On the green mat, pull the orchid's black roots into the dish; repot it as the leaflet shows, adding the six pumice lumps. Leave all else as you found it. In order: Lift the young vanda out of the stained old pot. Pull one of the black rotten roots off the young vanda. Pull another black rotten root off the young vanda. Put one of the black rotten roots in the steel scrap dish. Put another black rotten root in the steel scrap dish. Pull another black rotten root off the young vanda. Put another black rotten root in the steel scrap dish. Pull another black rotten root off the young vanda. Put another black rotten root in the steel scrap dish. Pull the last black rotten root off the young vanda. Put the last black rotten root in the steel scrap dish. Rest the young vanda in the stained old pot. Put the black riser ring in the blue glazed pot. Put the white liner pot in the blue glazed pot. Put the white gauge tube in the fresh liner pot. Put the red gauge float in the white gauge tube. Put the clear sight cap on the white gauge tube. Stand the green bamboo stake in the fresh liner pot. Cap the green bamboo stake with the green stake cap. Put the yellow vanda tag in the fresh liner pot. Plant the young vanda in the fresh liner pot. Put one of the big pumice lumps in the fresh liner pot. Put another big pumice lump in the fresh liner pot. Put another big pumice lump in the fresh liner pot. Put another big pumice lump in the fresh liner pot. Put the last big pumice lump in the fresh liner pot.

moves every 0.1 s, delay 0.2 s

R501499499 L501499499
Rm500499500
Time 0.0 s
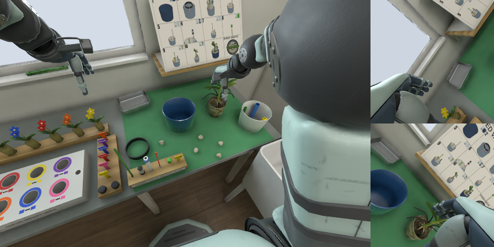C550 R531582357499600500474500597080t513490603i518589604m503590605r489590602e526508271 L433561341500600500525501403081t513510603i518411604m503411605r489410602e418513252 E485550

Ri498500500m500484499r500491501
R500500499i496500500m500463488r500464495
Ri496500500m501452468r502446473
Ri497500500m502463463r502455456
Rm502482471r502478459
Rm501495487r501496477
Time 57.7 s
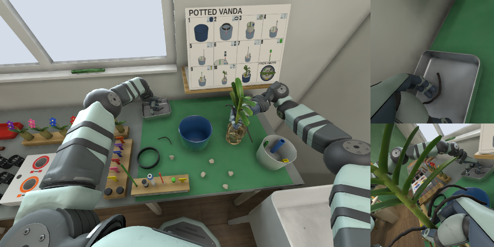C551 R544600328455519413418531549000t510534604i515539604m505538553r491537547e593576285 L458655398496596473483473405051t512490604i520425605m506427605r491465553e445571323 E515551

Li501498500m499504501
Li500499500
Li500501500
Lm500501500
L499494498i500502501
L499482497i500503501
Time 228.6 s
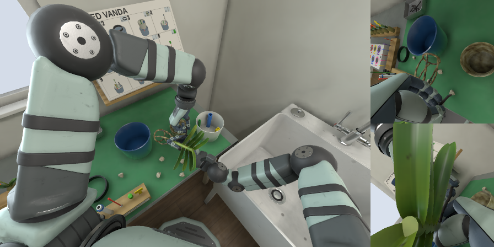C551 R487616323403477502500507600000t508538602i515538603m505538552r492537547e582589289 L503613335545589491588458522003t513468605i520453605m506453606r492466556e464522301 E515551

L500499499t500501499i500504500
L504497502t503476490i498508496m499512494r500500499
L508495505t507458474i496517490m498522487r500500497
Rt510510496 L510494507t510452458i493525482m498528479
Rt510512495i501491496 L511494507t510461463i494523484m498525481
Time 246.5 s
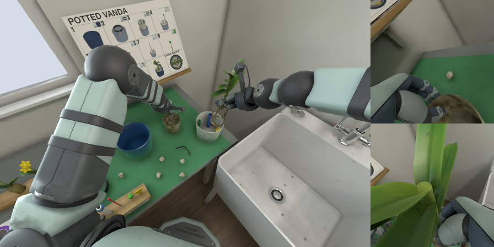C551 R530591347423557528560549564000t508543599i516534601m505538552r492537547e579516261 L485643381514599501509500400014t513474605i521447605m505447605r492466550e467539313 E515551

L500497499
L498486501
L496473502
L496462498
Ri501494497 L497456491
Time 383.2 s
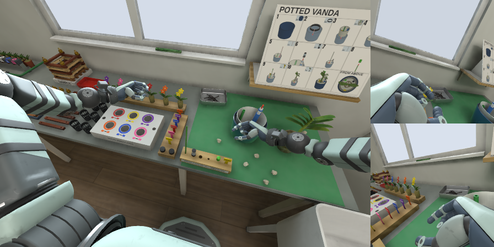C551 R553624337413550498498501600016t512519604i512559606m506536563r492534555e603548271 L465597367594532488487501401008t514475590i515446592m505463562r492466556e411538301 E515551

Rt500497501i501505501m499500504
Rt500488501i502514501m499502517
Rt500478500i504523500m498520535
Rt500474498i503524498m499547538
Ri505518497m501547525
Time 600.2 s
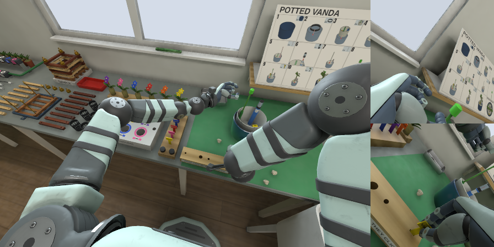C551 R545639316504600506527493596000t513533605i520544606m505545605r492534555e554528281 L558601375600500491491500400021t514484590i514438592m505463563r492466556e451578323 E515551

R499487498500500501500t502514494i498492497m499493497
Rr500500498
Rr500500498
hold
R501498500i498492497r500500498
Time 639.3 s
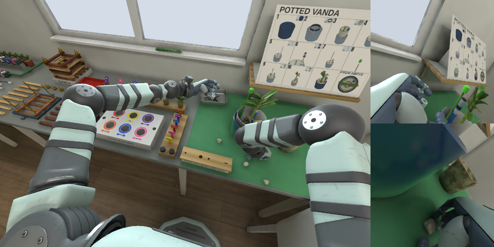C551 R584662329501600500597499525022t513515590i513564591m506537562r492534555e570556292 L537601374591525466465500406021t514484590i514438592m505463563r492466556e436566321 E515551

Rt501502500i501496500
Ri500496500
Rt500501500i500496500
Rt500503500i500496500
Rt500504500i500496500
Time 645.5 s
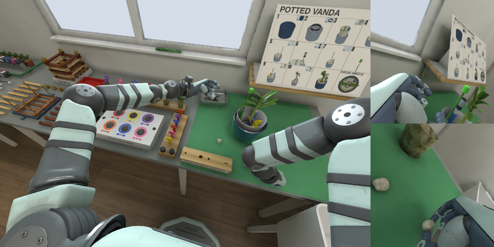C551 R587654302499600503600501500008t515524590i515553592m505536557r492534552e579544285 L537601374591525466465500406021t514484590i514438592m505463563r492466556e436566321 E515551

R519476540512493503500i500496498m500501499r500501499
R511473541513493503500
R506470540513493503500
R504470540513493504500
R504470541514493504500
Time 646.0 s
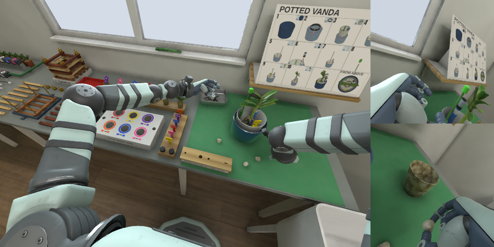C551 R597640324492597524599505513008t515524590i515552592m505537555r492535550e588535275 L537601374590525466465500406021t514484590i514438592m505463563r492466556e435566321 E515551

R504470541514493503500
R500470540514493503500
R488471535514492504500
R478475531513492504500
R478492527510495503500
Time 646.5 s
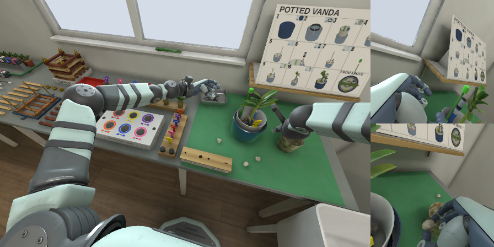C551 R598623347481587546596506528008t515524590i515552592m505537555r492535550e592532270 L537601374590525466465500406021t514484590i514438592m505463563r492466556e435566321 E515551

R482511525506497501500
R488521523
R493522518
R496513508
R499503500
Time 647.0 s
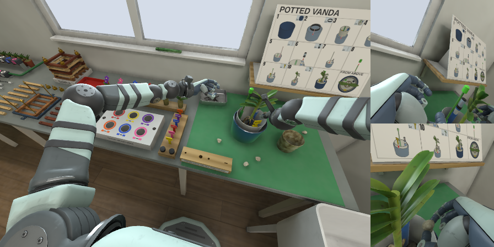C551 R589625362475580555593505535008t515524590i515552592m505537555r492535550e588539278 L537601374591525466465500406021t514484590i514438592m505463563r492466556e436566321 E515551

hold
hold
Rt500501500i501497499
Ri500499500
R500499499t500499500i500501500
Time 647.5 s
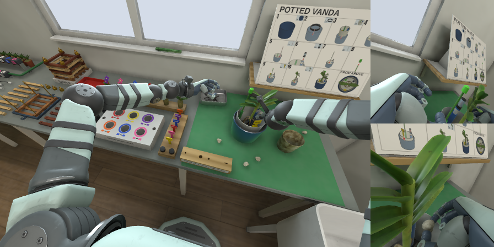C551 R588627364475580555593505535008t515524590i515552592m505537555r492535550e587540279 L537601374591525466465500406021t514484590i514438592m505463563r492466556e435566321 E515551

hold
Rt500498499i500501499
R500499498
Rt499496500i499503500
R501497497t499494500i499508500m500500502r500500502
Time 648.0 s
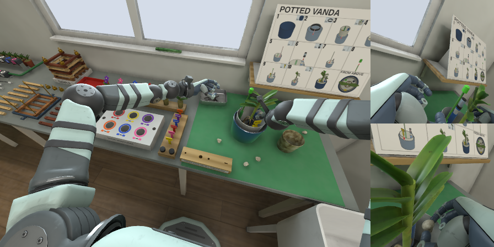C551 R588627363475580555593505535011t515522590i515554592m505537555r492535550e587540279 L537601374590525466465500406021t514484590i514438592m505463563r492466556e435566321 E515551

R503487490t499491501i499510500m500499504r500499503
R505477480t499494501m500500505r500499504
R506476468498498499500t499497501m500500505r500499504
R506483459496496497500
R504498455493494495500
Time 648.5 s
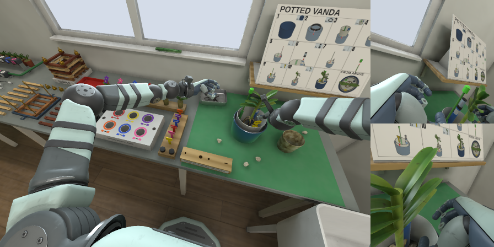C551 R590620357475580554593505536024t514514591i514564592m505537559r492534553e591533271 L537601374590525466465500406021t514484590i514438592m505463563r492466556e435566321 E515551

R500513455490493493500e508494488
R492523460489492491500
R486527465488491491500
R482528468487490491500
R481528469488490491500
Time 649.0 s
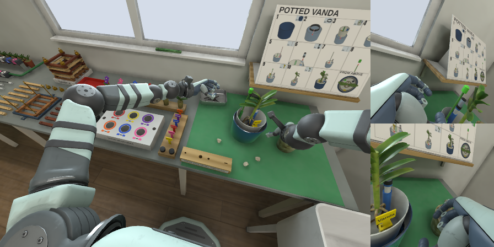C551 R589626334480590538588500547025t513513591i513565592m505537562r492534555e592529267 L537602375590526466465500406021t514484590i514438592m505463563r492466556e435566322 E515551

R480529470488490491500
R479528473488491491500
R475528485488491491500
R472529497488491491500
R476533503491493493500
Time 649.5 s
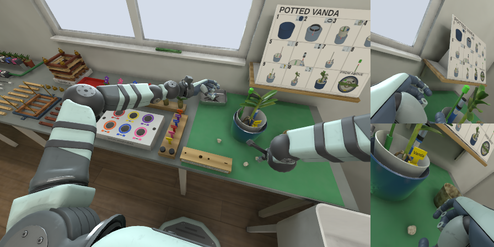C551 R578642318491599512578499563025t513513591i513565592m505537562r492534555e578534280 L537602374590525466465500406021t514484590i514438592m505463563r492466556e436566322 E515551

R484537503495496496500
R494534501
R499526500
R501514499500500500500
hold
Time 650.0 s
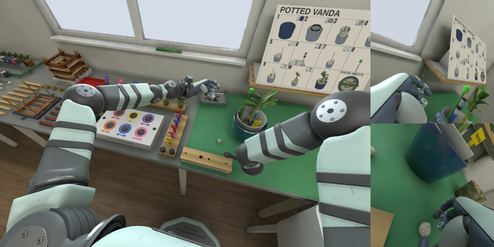C551 R570660319500600500572500570025t513513591i514565592m505537562r492534555e568550291 L537602374591525466465500406021t514484590i514438592m505463563r492466556e436566321 E515551

hold
Rm500500501
Rt501502500i500499501
R500501497t501505500i500496501
R500499495
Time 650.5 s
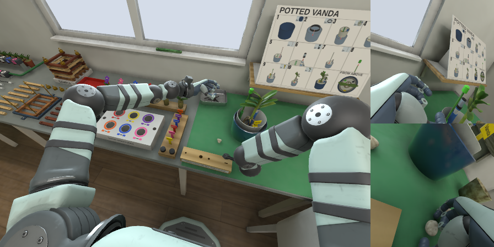C551 R570662319500600500572500570024t513514590i513565591m505537562r492534555e568550291 L537602375591525466465500406021t514484590i514438592m505463563r492466556e436566322 E515551

Ri500495500
Ri500495500
Ri500495500
Rt500501500i500495500
Rt500503500i500495500
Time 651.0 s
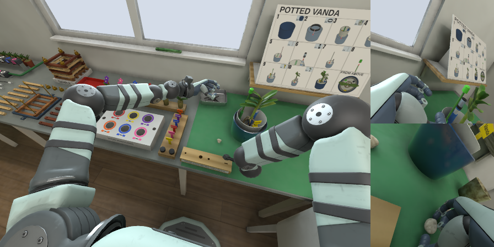C551 R569662318500600500572500570017t514519590i514560591m505537563r492534555e567550291 L537602374590525466465500406021t514484590i514438592m505463563r492466556e436566321 E515551

Ri501495500
Rt501504500i501495500
Ri501495500
Rt500503500i500495500
Rt500503500i500495500
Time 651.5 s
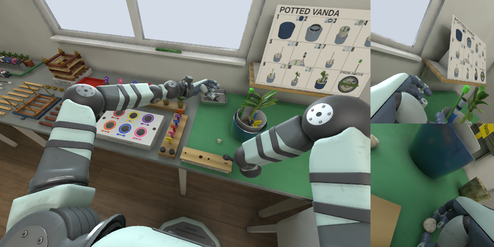C551 R569662318500600500572500570010t514522590i515553591m505537563r492534555e567550291 L537602374591525466465500406021t514484590i514438592m505463563r492466556e436566321 E515551

Rt500503500i500495500
Rt500503500i500495500
Rt500499500i500499500
R500497499t500501499i500498499m500500499r500500499
R501484501501500501500t500502498m500500497r500500498
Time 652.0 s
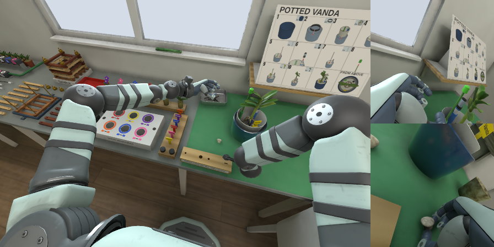C551 R569661318500600500572500570004t514526591i515548592m505537563r492534555e567550291 L537602374591525466465500406021t514484590i514438592m505463563r492466556e436566321 E515551

R504469504502501502500t501503499i501497499e513476487
R512462512505504504500m500500497r500500497
R521461521508507506500m500500497
R525461526510508507500t500503500i500497499
R525462527511508508500t500503499r500501499
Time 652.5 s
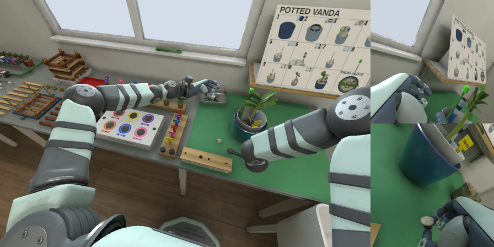C551 R573648323495600506575500566003t515526590i516547592m505537559r492534553e576537283 L537601374591525466465500406021t514484590i514438592m505463563r492466556e436566321 E515551

R524462527511508508500
R524462527511508508500
R524462527510508508500
R523463526510508508500
R519471520512509508500
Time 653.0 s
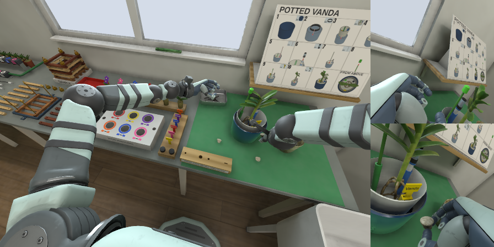C551 R586627339483595527584499554003t515526590i515547592m505537557r492535551e589529269 L537602374591525466465500406021t514484590i514438592m505463563r492466556e436566321 E515551

R512480515513510509500
R502490517512510509500
R492500522511508508500
R489513525508505505500
R490523524504503502500
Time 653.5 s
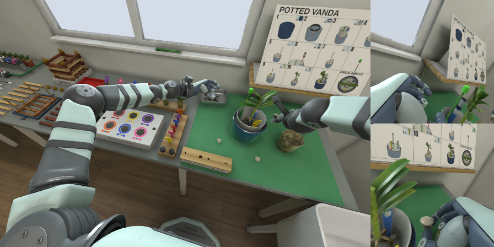C551 R592615352475583550592504539003t515526590i515547592m505537557r492535551e593530268 L537601374590526466465500406021t514484590i514438592m505463563r492466556e435566322 E515551

R492526521
R494523517
R496513508
hold
R500499498
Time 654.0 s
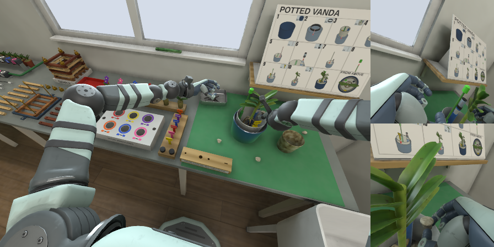C551 R588627363475579555593505535003t515526590i515547592m505537557r492535551e588541278 L537602374590525466465500406021t514484590i514438592m505463563r492466556e435566321 E515551

hold
Rt500502500
Rt500501500i500499500
R500499499t500499500i500501500
R500498498
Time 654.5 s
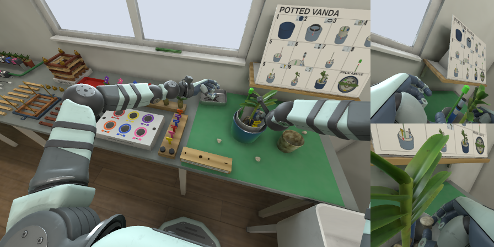C551 R588627363475579556593505535003t515526591i515547592m505537557r492535551e588541279 L537602374591525466465500406021t514484590i514438592m505463563r492466556e435566321 E515551

Rt500499500i500501500
Rt500499500i500501500
Rt500496500i500503500
Rt500494499i499508499m500500502r500500501
R500497498t499491500i498512499r500499503
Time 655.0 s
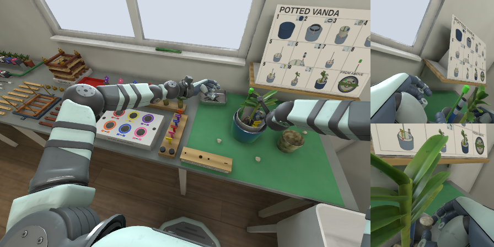C551 R588627363475579556593505535005t515525591i515548592m505537557r492535551e588540279 L537602374590525466465500406021t514484590i514438592m505463563r492466556e435566321 E515551

R502487490t499490501i498513499m500500504
R506476480499499499500t499493501i499510500r500499503
R510472470498497498500t499497500r500500502
R512475466496495497500m500500501e518480469
R510485474494491494500t500501500m500500501
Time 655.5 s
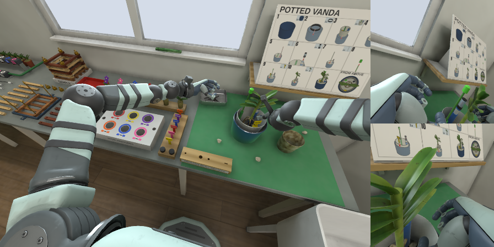C551 R590620357475580554593504536024t514513591i514564591m505537561r492534554e592533270 L537602374590525466465500406021t514484590i514438592m505463563r492466556e435566321 E515551

R506496485492488492500t500501500
R501506491491488492500
R497512491490488491500
R493520486490487491500
R491527481491487491500
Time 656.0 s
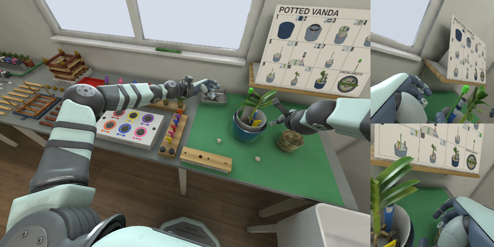C551 R593617347477589539585499553024t513514591i514565591m505537562r492534555e595528264 L537601375591525466465500406021t514484590i514438592m505463563r492466556e435566321 E515551

R492530478491487491500
R492531478491487491500
R491532479491487491500
R491531479491487491500
R491531479491488491500
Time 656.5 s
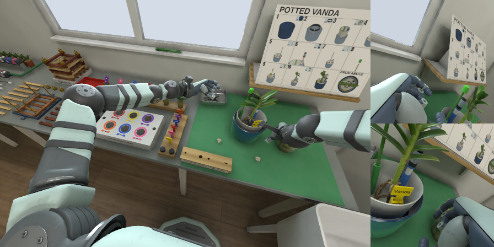C551 R589633336487598517568496573024t513514591i514565591m505537562r492534555e592532270 L537601374590525466465500406021t514484590i514438592m505463563r492466556e435566322 E515551

R491532480491488492500
R493537485493491494500
R496540490496495496500
R499535495
R500526498500499500500
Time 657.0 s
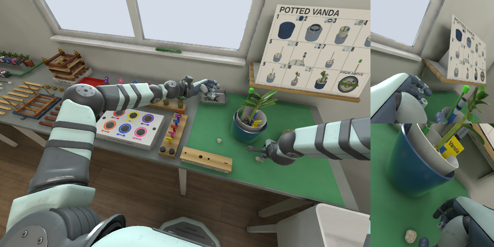C551 R585653326499600500552500585024t513514591i514565591m505537562r492534555e588543280 L537601374591525466465500406021t514484590i514438592m505463563r492466556e436566322 E515551

R500514499
hold
hold
hold
R498501498i500499501
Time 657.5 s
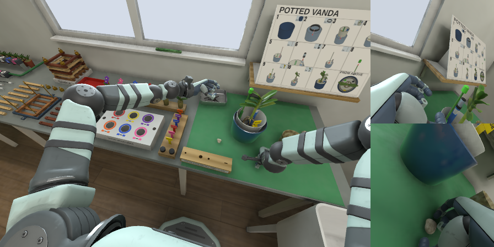C551 R586662326500600501551499586024t513514590i514565590m505537562r492534555e588548283 L537601375591525466465500406021t514484590i514438592m505463563r492466556e436566322 E515551

R497499497t501504500i500496501
R496499497
Rt501504500
Ri500495500
hold
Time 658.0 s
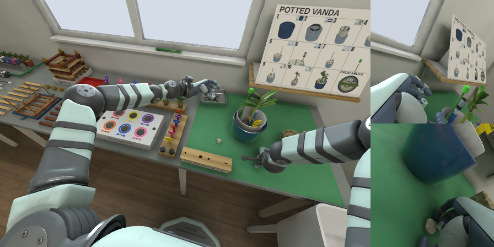C551 R584661325500600500551500586020t514517590i514563591m505537562r492534555e587548283 L537602374590525466465500406021t514484590i514438592m505463563r492466556e435566321 E515551

Rt500501500i501495500
Rt500502500i500495500
Rt500503500
Rt500503500i500496501
Rt500503500i500496501
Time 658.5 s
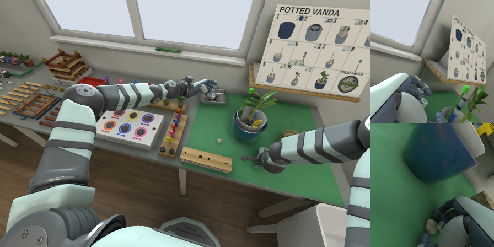C551 R584661325500600500551500586014t514520590i514557591m505537562r492534555e587548283 L537601374590525466465500406021t514484590i514438592m505463563r492466556e435566321 E515551

Rt501503500i501495500
Rt501503500i501495500
Rt500500499i500498499
Rt500502498i500497498m500500497r500500498
R500498499
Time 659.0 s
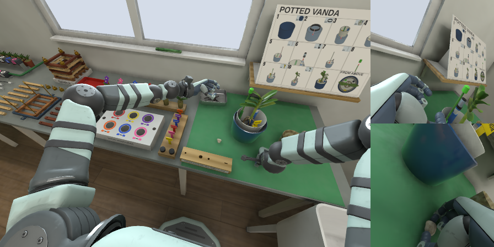C551 R584661325500600500551500586010t515523591i515553592m505537562r492534555e587547283 L537601374591525466465500406021t514484590i514438592m505463563r492466556e436566321 E515551

R501485500500501500500t500504499i501496499r500500497
R502471502502502501500m500500497
R504464508504506504500r500500498
R507462515507510507500m500500497r500500498e512480481
R509462519509512508500
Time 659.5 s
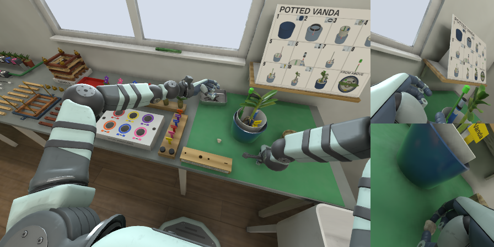C551 R585653326498600502553499585009t515523591i515553592m505537558r492534552e588540278 L537601374590525466465500406021t514484590i514438592m505463563r492466556e435566321 E515551

R509464519509512508500
R509465519509512509500r500501499
R509464520509513509500
R508464519509513508500
R507465518509512508500
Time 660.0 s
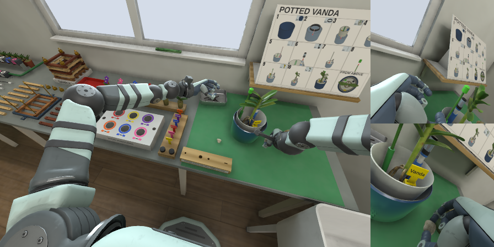C551 R589633337485597520571497570008t515524591i515553592m505537556r492534550e593531268 L537602374590525466465500406021t514484590i514438592m505463563r492466556e435566321 E515551

R507469517509512508500
R506474514509512508500
R504484508509512509500
R500493504509512509500
R494500512508512508500
